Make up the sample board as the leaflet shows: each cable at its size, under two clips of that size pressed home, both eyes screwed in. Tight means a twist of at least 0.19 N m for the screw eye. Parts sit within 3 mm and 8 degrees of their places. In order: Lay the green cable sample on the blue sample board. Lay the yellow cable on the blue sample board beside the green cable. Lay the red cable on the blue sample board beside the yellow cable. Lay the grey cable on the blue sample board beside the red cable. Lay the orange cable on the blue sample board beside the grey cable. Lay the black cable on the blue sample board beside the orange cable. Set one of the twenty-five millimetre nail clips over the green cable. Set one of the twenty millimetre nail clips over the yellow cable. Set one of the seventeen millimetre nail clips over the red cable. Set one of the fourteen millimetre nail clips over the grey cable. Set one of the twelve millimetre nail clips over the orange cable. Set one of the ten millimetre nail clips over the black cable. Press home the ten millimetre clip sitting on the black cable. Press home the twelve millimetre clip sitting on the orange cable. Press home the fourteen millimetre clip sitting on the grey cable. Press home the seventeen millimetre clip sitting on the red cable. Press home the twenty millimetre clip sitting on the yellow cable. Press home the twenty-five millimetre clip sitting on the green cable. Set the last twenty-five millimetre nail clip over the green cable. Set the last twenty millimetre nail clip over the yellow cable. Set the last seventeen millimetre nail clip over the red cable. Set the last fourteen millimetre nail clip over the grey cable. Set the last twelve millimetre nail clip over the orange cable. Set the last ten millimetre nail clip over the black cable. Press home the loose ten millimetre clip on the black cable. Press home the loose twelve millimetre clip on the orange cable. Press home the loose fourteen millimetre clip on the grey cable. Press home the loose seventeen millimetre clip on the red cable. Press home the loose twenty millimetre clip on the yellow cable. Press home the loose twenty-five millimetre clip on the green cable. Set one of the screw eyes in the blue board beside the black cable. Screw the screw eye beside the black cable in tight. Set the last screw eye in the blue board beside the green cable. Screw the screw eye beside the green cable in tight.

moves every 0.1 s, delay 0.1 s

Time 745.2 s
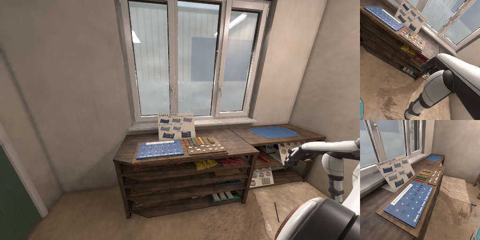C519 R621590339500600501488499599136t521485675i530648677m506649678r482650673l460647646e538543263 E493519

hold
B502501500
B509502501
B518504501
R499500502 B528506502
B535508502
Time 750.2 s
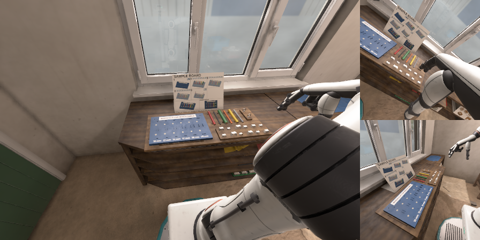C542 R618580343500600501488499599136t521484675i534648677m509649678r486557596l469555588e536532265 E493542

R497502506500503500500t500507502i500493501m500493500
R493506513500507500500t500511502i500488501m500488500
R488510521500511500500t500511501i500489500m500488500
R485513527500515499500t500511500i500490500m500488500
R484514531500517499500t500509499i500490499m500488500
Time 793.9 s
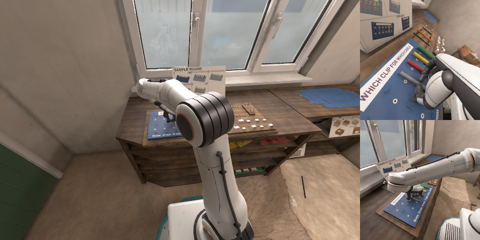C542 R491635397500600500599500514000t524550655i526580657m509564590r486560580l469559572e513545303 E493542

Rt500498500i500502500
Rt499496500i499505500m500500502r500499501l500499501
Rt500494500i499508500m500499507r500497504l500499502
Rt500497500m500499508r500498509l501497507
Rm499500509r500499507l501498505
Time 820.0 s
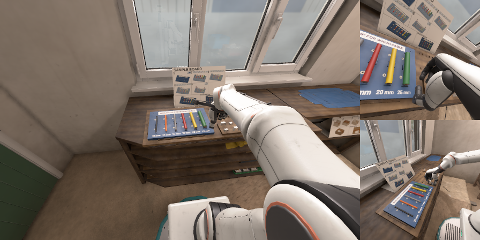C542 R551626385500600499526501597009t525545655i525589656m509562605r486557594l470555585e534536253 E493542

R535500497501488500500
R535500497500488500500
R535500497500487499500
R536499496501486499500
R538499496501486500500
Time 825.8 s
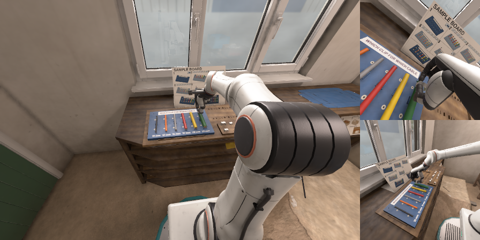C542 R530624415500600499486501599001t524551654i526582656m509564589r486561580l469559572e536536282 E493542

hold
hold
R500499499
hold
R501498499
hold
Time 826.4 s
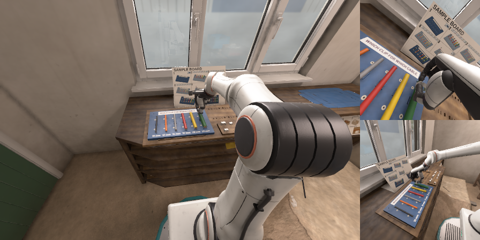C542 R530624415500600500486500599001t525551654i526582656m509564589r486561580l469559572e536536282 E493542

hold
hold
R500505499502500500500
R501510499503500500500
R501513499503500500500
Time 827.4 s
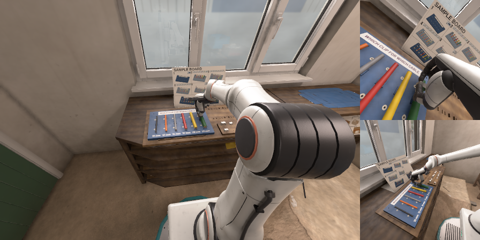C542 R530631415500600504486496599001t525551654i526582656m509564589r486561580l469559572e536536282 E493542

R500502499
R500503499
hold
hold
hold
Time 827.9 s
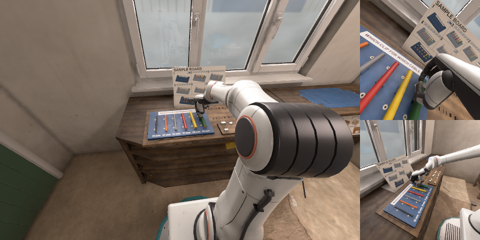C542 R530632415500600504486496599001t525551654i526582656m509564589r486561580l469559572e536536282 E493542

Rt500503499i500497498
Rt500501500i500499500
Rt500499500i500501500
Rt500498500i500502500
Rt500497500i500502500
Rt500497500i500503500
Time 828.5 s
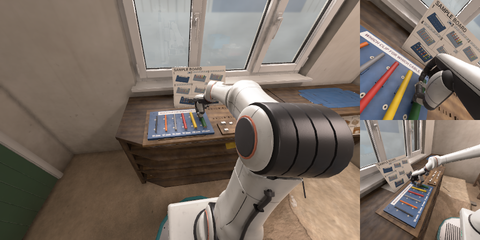C542 R530632415500600504486496599004t525548654i526584657m509564589r486561580l469559572e536536282 E493542

hold
Ri500502500m500498507r500497504l500500504
Ri499501500m500499508r500495506l500498505
Rt499499500m500501510r500499507l501497509
R501495500m500500509r500499505
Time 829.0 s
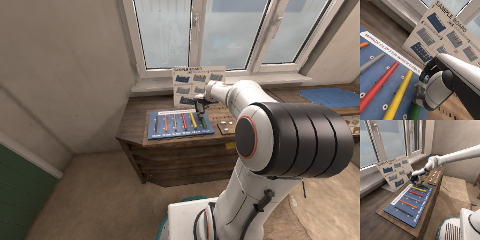C542 R530632415500600504486496599008t525546654i525587657m509563597r486557585l469557578e536536282 E493542

R501487500m500499507l500500504
R510484496m500499505r500500503l500500503
R526488490m500500503r500500503
R541494484r500500503
R548497482499500500500r500500503l501499501
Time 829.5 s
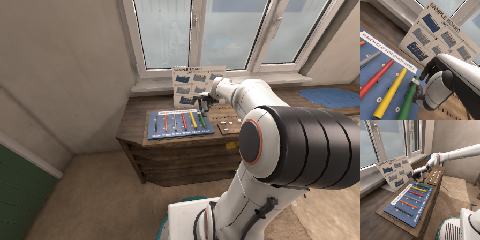C542 R541626411500600505486495599008t524546654i525587657m509562605r486557591l469556584e537535278 E493542

R550499482498500500500r500500503
R551500482
R551500481498500500500
R551500481
R551500482
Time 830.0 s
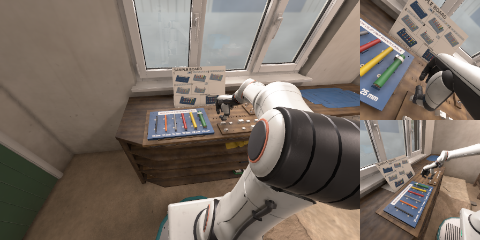C542 R569626401499600503486497599008t524545654i525587657m509562605r486557594l470555584e539535276 E493542

R551500482
R551500481498500499500
R552500481
R550500482498500499500
R550500482
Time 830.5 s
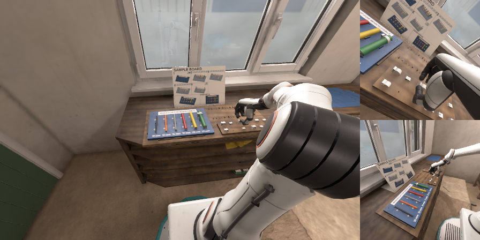C542 R597626392500600502485498599008t524545654i525587657m509562605r486557594l470555584e546536280 E493542

R542502485498501500500
R529506489
R516506494
R505503498499500499500
hold
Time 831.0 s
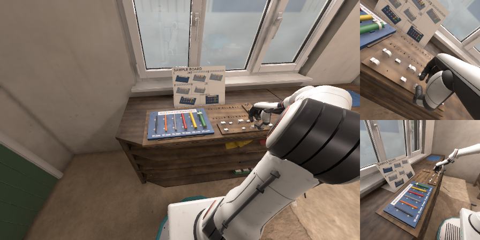C542 R611628387499600500486499599008t524545654i525587657m509562605r486557594l470555584e551538284 E493542

R499499500
hold
R499503499
R499509499
R500513499
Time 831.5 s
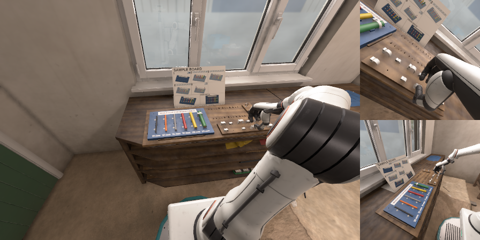C542 R611630387500600500486500599008t524545654i525587657m509562605r486557594l470555584e552538284 E493542

R500514499
R500511499
hold
R499500499
hold
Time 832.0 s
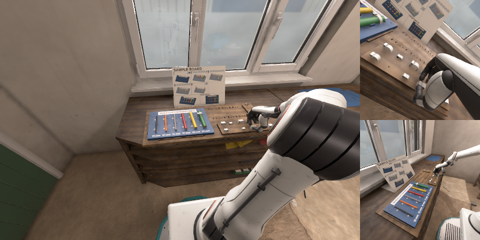C542 R611635387500600500486500599008t524545654i525587657m509562605r486557594l470555584e553538285 E493542

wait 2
Rt500503500i500497499
Rt500505500i500495500
Ri501495500
Rt500503500i500495500
Rt500503500i501494499
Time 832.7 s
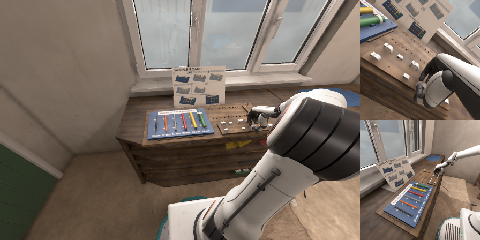C542 R611635387500600500486500599001t524550655i526583657m509562605r486557594l470555584e553538285 E493542

Rt500499500i500498499
Rt501502498i501497498m500500498r500500497l500501498
Rt501505497i501495497m500499495r500500496l501501496
Rr500500496
Rt501507498i501494498m500500495r500500496l501501496
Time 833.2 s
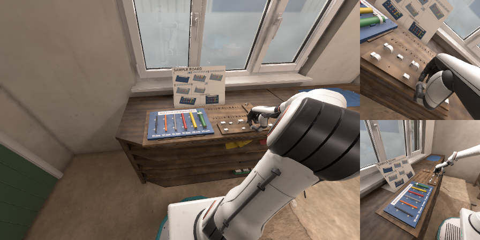C542 R611635387500600500486500599000t525550654i526581656m509561601r486557590l470556581e553538285 E493542

Rm500500495r500500496l501501497
Rr500501496l501501497
Ri501493497m500500496r500501496l500501497
R500498500m500500496r500501496l500501497
R500492500
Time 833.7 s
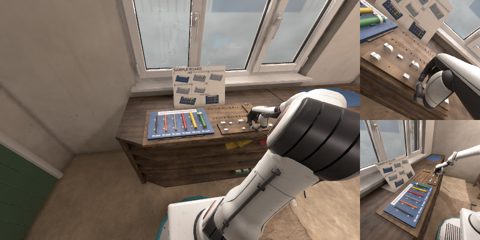C542 R611635387500600500486500599000t525551654i526581657m509561594r486558584l470558576e553538285 E493542

R499483500m500501496r499501496l500501497
R496471500
R490466502
R473474507m500502498r500502498l500501499
R457487512
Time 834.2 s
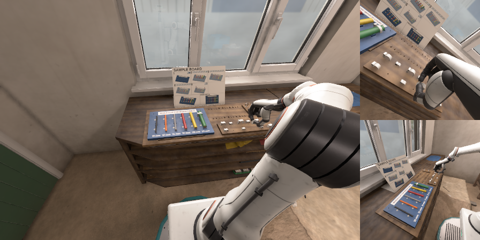C542 R606622388500600500486500599000t525551654i526581657m509563590r486559580l469559573e548537281 E493542

R450497514
R448499515
R448499514
R448499514
R448500514
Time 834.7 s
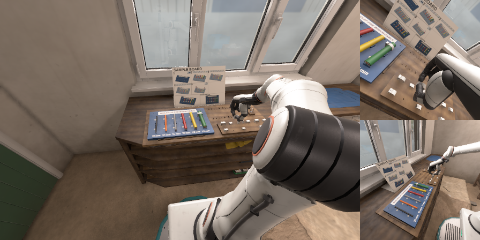C542 R577621396500600499486501599000t525551654i526581657m509564589r486560579l469560572e540535275 E493542

R448499514
R448499514501500500500
R448499514
R449500514
R448499515
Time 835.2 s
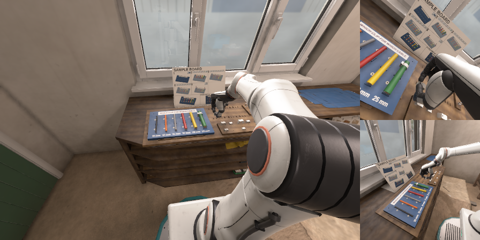C542 R548621404501600499486501599000t525551654i526581657m509564589r486560579l469560572e537535273 E493542

R449499515
R449500514
R449500514
R453501513
R468509509
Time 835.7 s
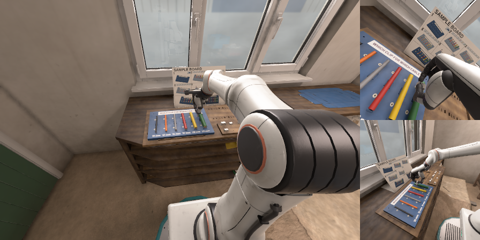C542 R520621411501600499486501599000t525551654i526581657m509564589r486560579l469560572e535535279 E493542

R485514504
R495511500
hold
hold
hold
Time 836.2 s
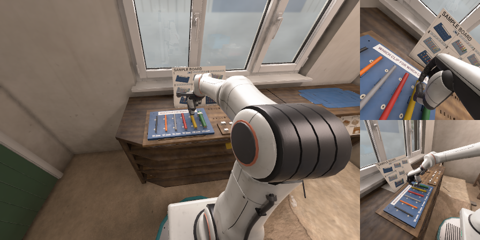C542 R516625413500600500486500599000t525551654i526581657m509564589r486560579l469560572e535536281 E493542

R501500500
hold
R501502500
R500506499498500500500
R499509499497500500500
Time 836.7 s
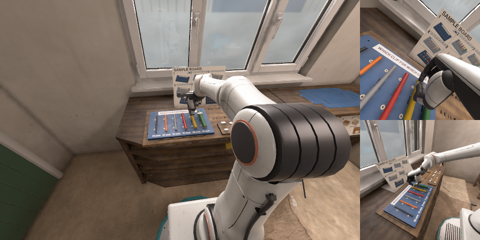C542 R516627413500600499486501599000t525551654i526581657m509564589r486560579l469560572e535536282 E493542

R499510500497500500500
R500508500
R500505500
R500503499
R500502499
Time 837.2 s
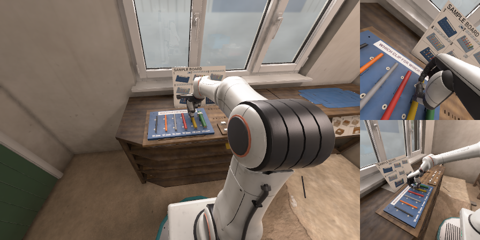C542 R516631413500600496486504599000t525551654i526581657m509564589r486561579l469560572e534536285 E493542

R500502499
R501503500
R501503500
hold
R500499499
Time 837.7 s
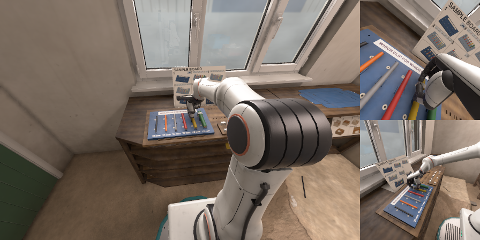C542 R516633413500600496486504599000t525551654i526581657m509564589r486560579l469560572e534536285 E493542

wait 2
Rt500503499i501497499
Rt499500500i500499500
Rt500499500i500501500
Rt500498500i499502500
Rt501498499i500503499
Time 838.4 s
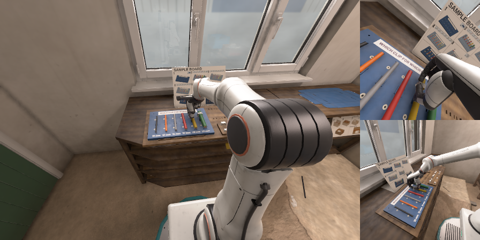C542 R516633413500600496486504599002t524549655i526582657m509564589r486561579l469560572e534536285 E493542

Rt501497499i500503499
Rt500497500i499504500m500500501r500500501l500500501
Rm500498507r500500504l501497504
Rt499499501m500497510r500498505l500498504
Rm500498511r500497509l501497507
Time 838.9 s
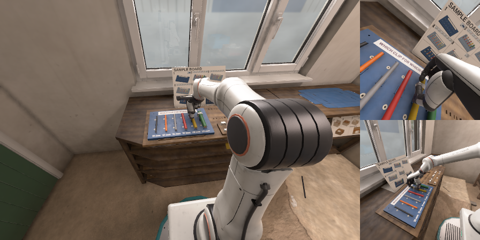C542 R516633413500600496486504599008t525546654i525587657m509563593r486560582l469558575e534536285 E493542

R501495499m499500509r500498508l500499505
R501487499m499500503r500500505l500500504
R509484498m500500503r500500503l501500502
R524487495i500500499m500500503r500500503l501500502
R539492492l501500502
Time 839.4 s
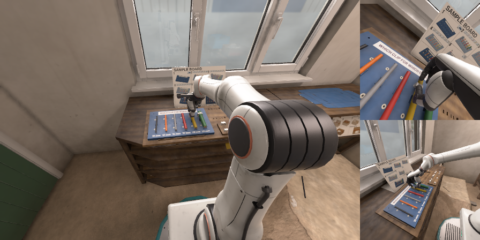C542 R519628412500600496486504599008t524546655i525587657m509561603r486558591l469557581e535536282 E493542

R547496490l500500502
R550499490500500500500r500499501l500499502
R551500490
R551500489l501499501
R551500489500500499500
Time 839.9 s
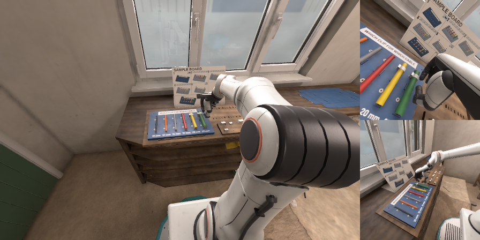C542 R545627408500600497486503599008t524546655i525588657m509561605r486557594l469556584e538535279 E493542

R550499490
R550499490500500500500
R551500490
R551500490500500499500
R551500490
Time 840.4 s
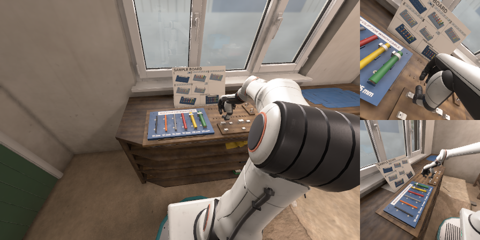C542 R573627403499600498485502599008t524546655i525588657m509561605r486557594l470555585e543536282 E493542

R549500490
R550500490500501500500
R550499489
R551499489501500499500
R550500490
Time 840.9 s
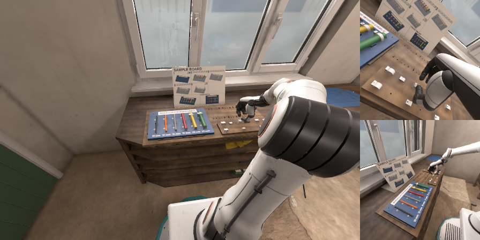C542 R601627397499600499486501599008t524546655i525588657m509561605r486557594l470555585e551538287 E493542

R551500490
R550500490
R549499490
R550499490
R541502492501500500500
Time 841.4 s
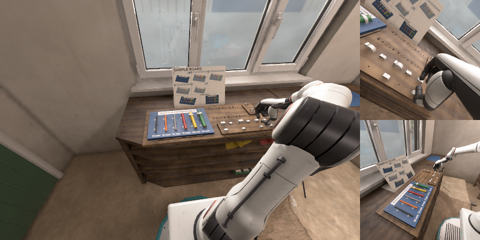C542 R630627393500600499485501599008t524546655i525588657m509561605r486557594l470555585e566544294 E493542

R526507494
R513507497
hold
hold
hold
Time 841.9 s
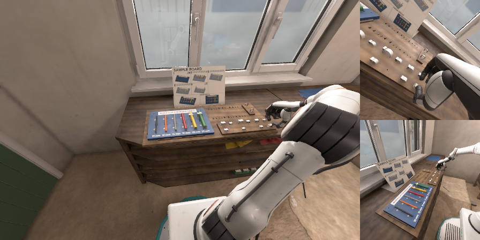C542 R640629391499600500485500599008t524546655i525588657m509561605r486557594l470555585e571547296 E493542

R499499499
hold
hold
hold
R498506500
R499513499
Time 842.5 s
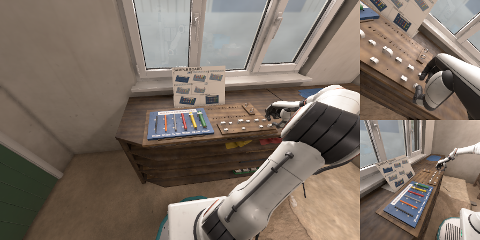C542 R640630391500600500485500599008t524546655i525588657m509561605r486557594l470555585e571547295 E493542

R499515499
R500513499
R499507499
hold
hold
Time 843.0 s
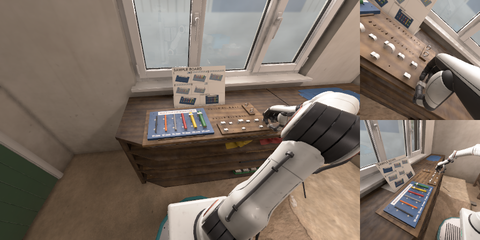C542 R640636391500600500485500599008t524546655i525588657m509561605r486557594l470555585e571548296 E493542

hold
Rt500503500i500497500
Rt500505500i500495500
hold
Rt500504500i501495500
Ri501495500
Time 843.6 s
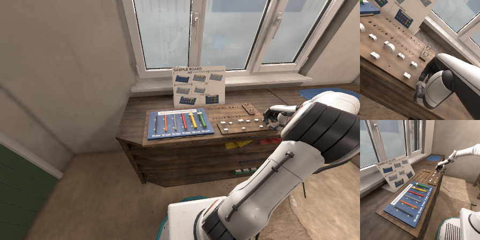C542 R640636391500600500485500599001t524550655i525584657m509561605r486557594l470555585e571547296 E493542

Rt500499500i500498500
Rt500500498i500498498m500501499l500500499
Rt501503497i501496497m500500496r500501496l500500497
Rt501506497i501495497m500500495r500500496l501500496
Rm500500495r500500496l501501496
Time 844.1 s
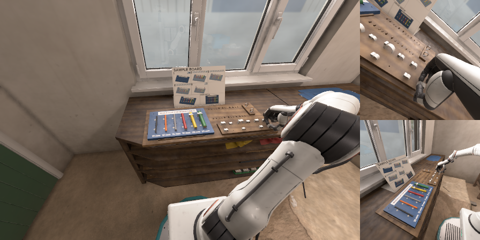C542 R640636391500600500485500599000t524550654i526581656m509562602r486557591l470556582e571547296 E493542

Rt501506498i501495498m500500495r500500496l501501496
Rm500500496r500500496l501501496
Rm500500496r500501496
R499498500m500500496r499501496l500501497
R499492500
